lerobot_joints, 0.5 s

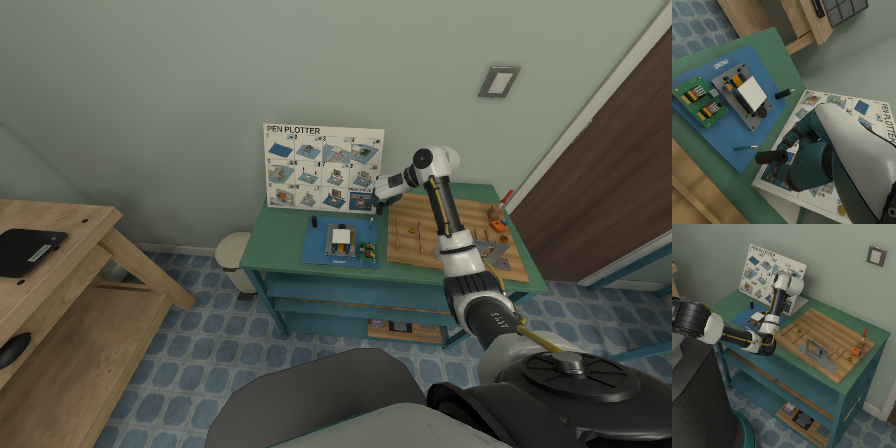R joints 32 28 93 62 -94 -73, 549 -300 135, 33 -5 -94, 18 98 1, 4, tips 15 33 125, 16 60 126, 7 44 66, -10 41 59, -21 40 54. Torso joints 358. Base. Head -15 48. Camera 83 -24 655, 62 -17 -76, -26 -97 1
{"j1.pos": 31.7, "j2.pos": 27.9, "j3.pos": 93.3, "j4.pos": 61.6, "j5.pos": -94.5, "j6.pos": -73.2, "grip.pos": 4, "thumb_x.pos": 15.3, "thumb_y.pos": 32.8, "thumb_z.pos": 124.6, "index_x.pos": 15.7, "index_y.pos": 60.0, "index_z.pos": 126.0, "middle_x.pos": 6.5, "middle_y.pos": 43.9, "middle_z.pos": 66.3, "ring_x.pos": -10.2, "ring_y.pos": 40.9, "ring_z.pos": 58.9, "little_x.pos": -21.2, "little_y.pos": 40.4, "little_z.pos": 53.6, "t1.pos": 357.8, "forward.pos": 0.0, "left.pos": 0.0, "turn_left.pos": 0.0, "pan.pos": -14.9, "tilt.pos": 48.0}

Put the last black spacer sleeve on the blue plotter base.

{"j1.pos": 32.5, "j2.pos": 24.3, "j3.pos": 92.6, "j4.pos": 59.3, "j5.pos": -96.2, "j6.pos": -75.1, "grip.pos": 0, "thumb_x.pos": 15.8, "thumb_y.pos": 39.9, "thumb_z.pos": 122.8, "index_x.pos": 16.8, "index_y.pos": 52.2, "index_z.pos": 123.8, "middle_x.pos": 6.4, "middle_y.pos": 43.8, "middle_z.pos": 66.1, "ring_x.pos": -10.5, "ring_y.pos": 41.2, "ring_z.pos": 58.5, "little_x.pos": -20.7, "little_y.pos": 40.3, "little_z.pos": 53.6, "t1.pos": 357.8, "forward.pos": 0.1, "left.pos": 0.2, "turn_left.pos": 0.0, "pan.pos": -14.9, "tilt.pos": 48.0}
